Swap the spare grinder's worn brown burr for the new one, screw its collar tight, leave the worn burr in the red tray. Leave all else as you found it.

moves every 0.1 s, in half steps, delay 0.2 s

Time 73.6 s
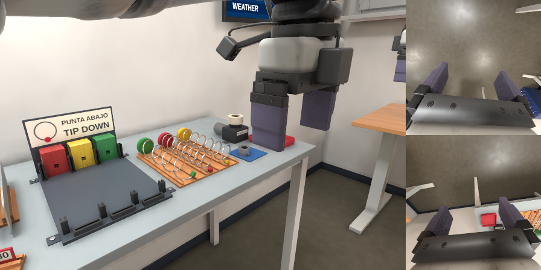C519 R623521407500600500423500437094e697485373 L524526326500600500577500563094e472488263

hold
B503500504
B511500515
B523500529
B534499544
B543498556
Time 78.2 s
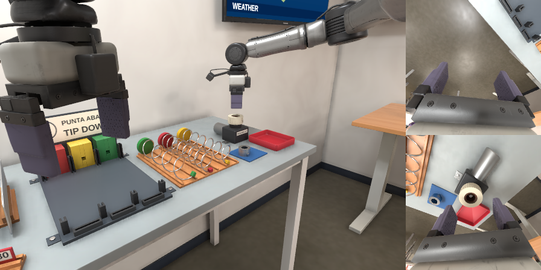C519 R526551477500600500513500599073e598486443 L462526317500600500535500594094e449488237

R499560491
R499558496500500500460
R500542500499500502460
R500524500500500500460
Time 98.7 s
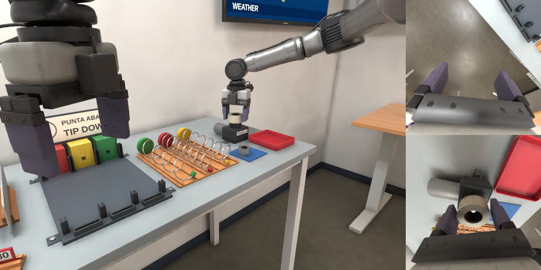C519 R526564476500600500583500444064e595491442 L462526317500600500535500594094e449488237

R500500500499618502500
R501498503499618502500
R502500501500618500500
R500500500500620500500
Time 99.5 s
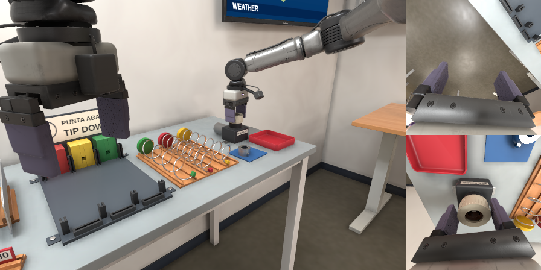C519 R526564476500600500430500429064e595491442 L462526317500600500535500594094e449488237

R501500498498618499500
R501500498499618502500
R500500500500618500500e499492502
R500500500500620500500
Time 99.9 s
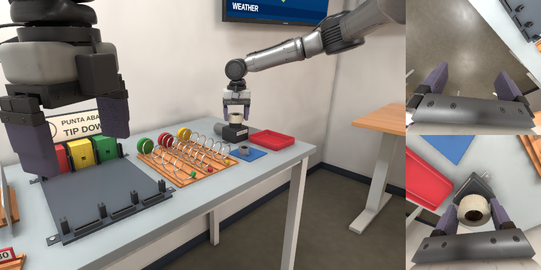C519 R526564476500600500400500508064e595492442 L462526317500600500535500594094e449488237

R497498501500618500479
R500500500500608500500
R501502498500592500500
R501500498499562502500
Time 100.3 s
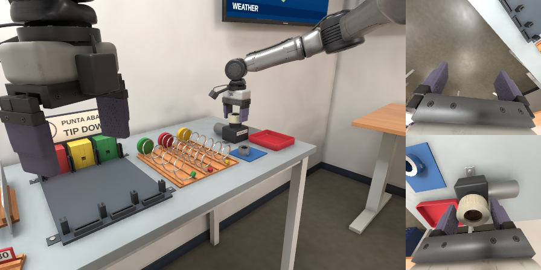C519 R526564476500600500442500581064e595491442 L462526317500600500535500594094e449488237

hold
R499500502500506500500
hold
hold
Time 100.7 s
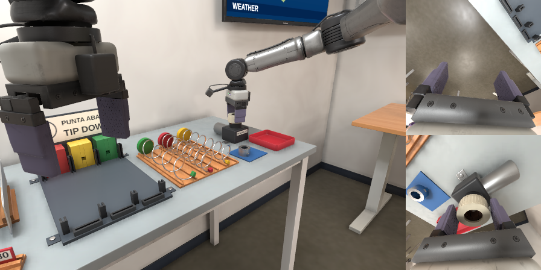C519 R526564476500600500474500597061e596492442 L462526317500600500535500594094e449488237

hold
R500500500500460500500
R500498500500420500500
R499498502500396500500
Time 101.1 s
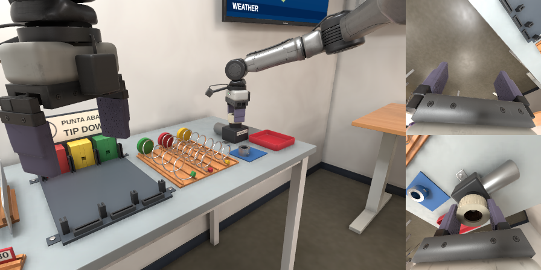C519 R526564476500600500472500596054e596492442 L462526317500600500535500594094e449488237

R499498502500388500500
R499498502502382501500
R501498503502382501500
R502498501502382501500
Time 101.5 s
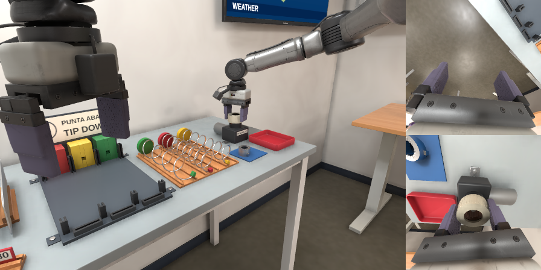C519 R526564476500600500413500549054e595492442 L462526317500600500535500594094e449488237

R502498501502382501500
R500498500502380501500
R500498500502382501500
R502498501500382500500e499490502
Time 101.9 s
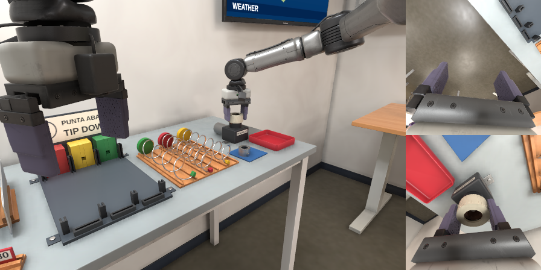C519 R525564476500600500406500465054e595492442 L462526317500600500535500594094e449488237

R502498501500380500500
R502498501502382501500
R502498501502382501500
R502498501502382501500
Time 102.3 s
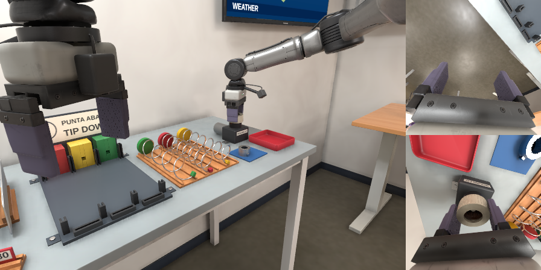C519 R525564476500600500468500405054e595491442 L462526317500600500535500594094e449488237

R502498501502382501500
R502498501500382500500
R502498501501382498500
R502498501501382498500
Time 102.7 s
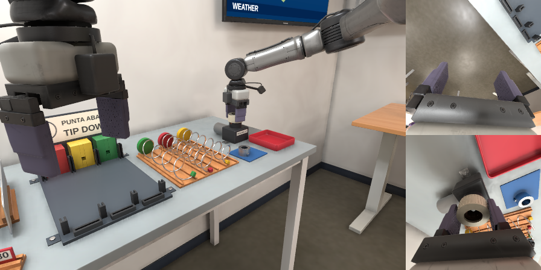C519 R525563476499600500552500414054e595491442 L462526317500600500535500594094e449488237

R502498501500380500500
R502498501500382500500
R502498501502382501500
R500498500502380501500
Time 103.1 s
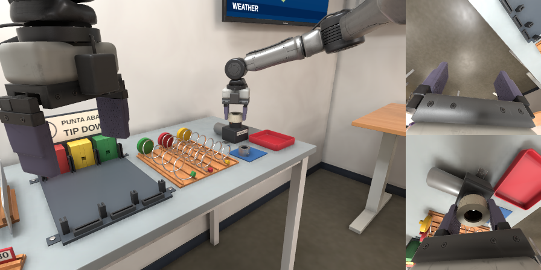C519 R526563476500600499599500484054e595491442 L462526317500600500535500594094e449488237

R500500500500384500500e497494501
R500500500500398500500
R501498503500420500500
R502498501500454500500
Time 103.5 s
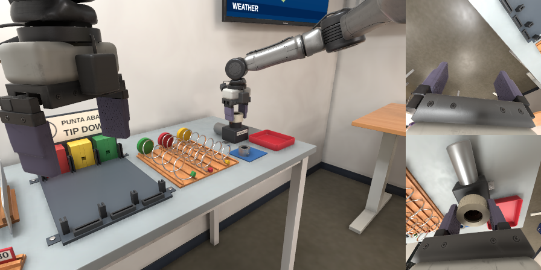C519 R526563476500600500577500564054e596490442 L462526317500600500535500594094e449488237

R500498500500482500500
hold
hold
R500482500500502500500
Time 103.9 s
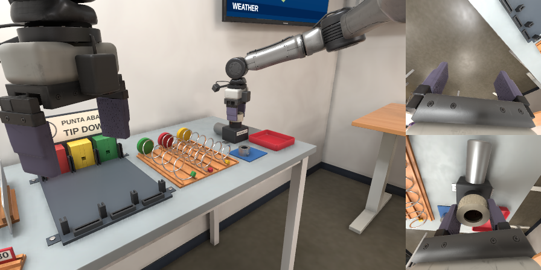C519 R526563476500600500554500584054e596490442 L462526317500600500535500594094e449488237

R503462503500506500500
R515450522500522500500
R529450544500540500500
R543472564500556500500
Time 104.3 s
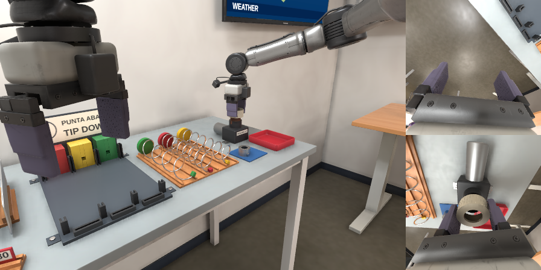C519 R526558476499600500558500582055e597488443 L462526317500600500535500594094e449488237

R552502575500566500500
R546548567500574500500
R535584552500576500500
R521604531501574498500
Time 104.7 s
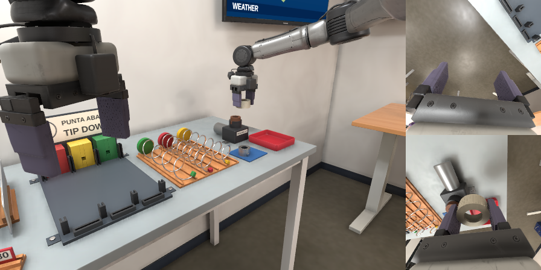C519 R536554490499600500587501550054e599486443 L462526317500600500535500594094e449488237

R512604515501568498500
R504586506502548501500
R501564503502524501500
R499540502e480518497
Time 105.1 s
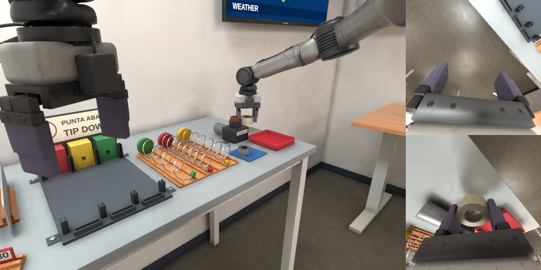C519 R540575496500600499600500501054e592496442 L462526317500600500535500594094e449488237

R500522500500502500517
R498508499
hold
hold
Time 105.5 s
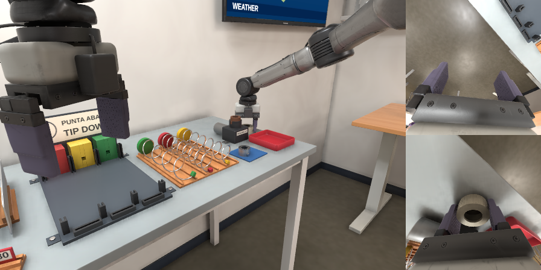C519 R540582497500600500600500494055e588501441 L462526317500600500535500594094e449488237

R500500500
hold
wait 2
R500478500500504500482
R498452499500514500500
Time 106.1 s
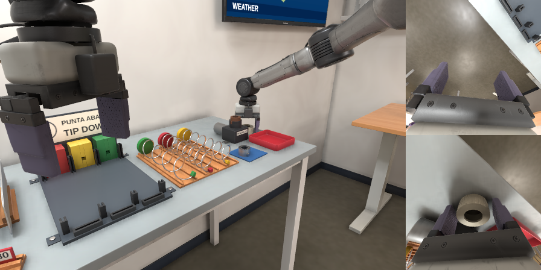C519 R540582497500600500600500494071e588501440 L462526317500600500535500594094e449488237

R494422494500538500500
R485406478500564500500
R468416453500576500500
R452438430498578499500
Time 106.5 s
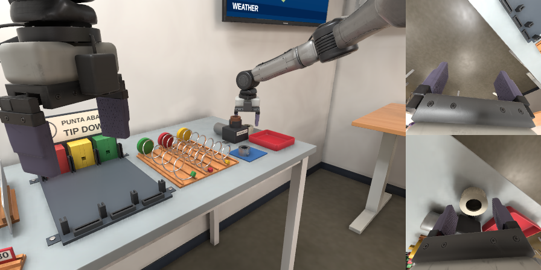C519 R539573496500600500598500481071e592495442 L462526317500600500535500594094e449488237

R447464422498572499500
R450484430499560502500
R464508451499538502500
R480524472498518499500
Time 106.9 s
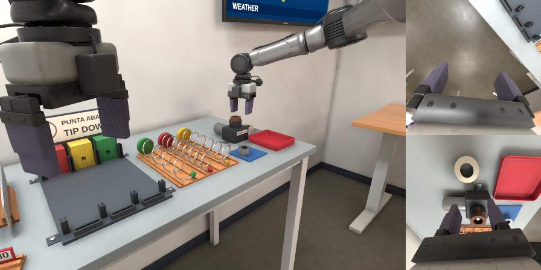C519 R531559483500600501573500432053e597488443 L462526317500600500535500594094e449488237

R491526488
R499516497500500500474
R502508501
hold
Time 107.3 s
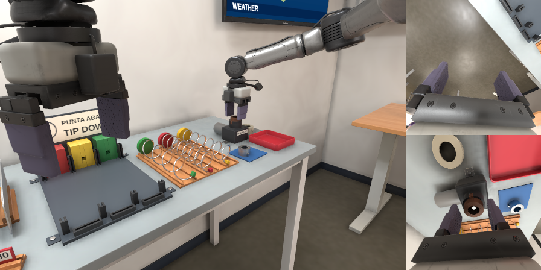C519 R526562476500600500560500420053e595490442 L462526317500600500535500594094e449488237

hold
hold
hold
hold
